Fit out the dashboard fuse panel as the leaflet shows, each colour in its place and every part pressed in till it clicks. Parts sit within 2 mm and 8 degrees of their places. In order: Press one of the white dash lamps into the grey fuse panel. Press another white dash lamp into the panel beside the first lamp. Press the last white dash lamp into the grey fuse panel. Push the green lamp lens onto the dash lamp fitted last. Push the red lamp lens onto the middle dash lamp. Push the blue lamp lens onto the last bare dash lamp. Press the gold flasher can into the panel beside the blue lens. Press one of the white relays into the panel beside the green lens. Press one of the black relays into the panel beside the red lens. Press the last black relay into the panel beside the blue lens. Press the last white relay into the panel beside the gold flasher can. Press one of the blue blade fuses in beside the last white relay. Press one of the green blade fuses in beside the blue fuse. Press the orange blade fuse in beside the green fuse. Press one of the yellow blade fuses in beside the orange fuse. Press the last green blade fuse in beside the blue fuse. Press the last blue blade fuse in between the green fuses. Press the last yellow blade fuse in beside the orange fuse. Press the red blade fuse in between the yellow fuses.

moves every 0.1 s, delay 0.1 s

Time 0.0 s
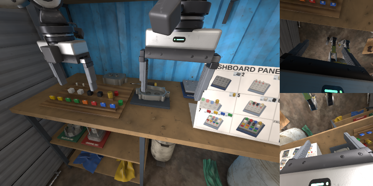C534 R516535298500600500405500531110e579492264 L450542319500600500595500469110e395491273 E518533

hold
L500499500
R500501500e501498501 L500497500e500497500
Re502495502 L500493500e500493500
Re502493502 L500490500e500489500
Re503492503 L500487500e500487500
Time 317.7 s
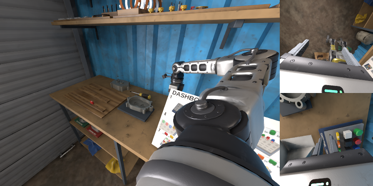C533 R548600386500600500555500583021e580526324 L395543201500600500553500585110e426491136 E442532

R449496519500499500500
R448497518
R448498515
R448498511
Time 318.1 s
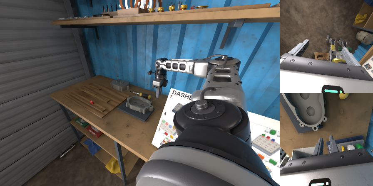C533 R528598393500600499555500584021e570533333 L395542201500600500553500585110e427491136 E442532

R447498507
R446499502
R446500497
R446499492
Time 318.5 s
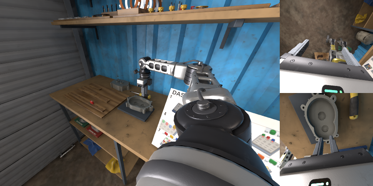C533 R501598395500600499555500584021e551541343 L395542201500600500553500585110e427491136 E442532

R447500489e467506509
R448500486500499500500
R448500485
R448502484
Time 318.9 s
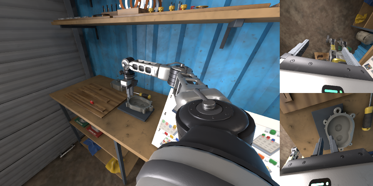C533 R481598390500600499554500584021e540543346 L395542201500600500553500585110e427491136 E442532

R448502484
R449501483
R451501483
R460501486501499501500
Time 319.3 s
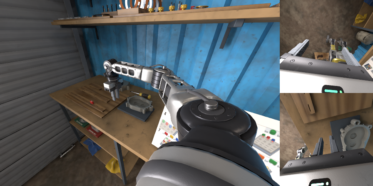C533 R456598382500600499554500584021e518546346 L395542201500600500553500585110e427491136 E442532

R470501490
R479501494
R486501496500500500500
R493500498
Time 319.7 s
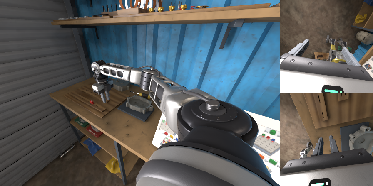C533 R446599379500600500553500585021e510547345 L395542201500600500553500585110e427491136 E442532

hold
hold
hold
B503500500
B514500500
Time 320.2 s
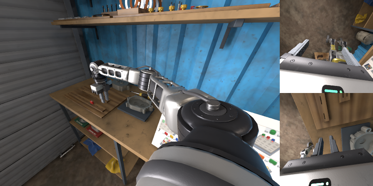C533 R445598379500600500553500585021e508547345 L395542201500600500553500585110e426491136 E442532

B529500500
B542500499
B552500499
B557500499
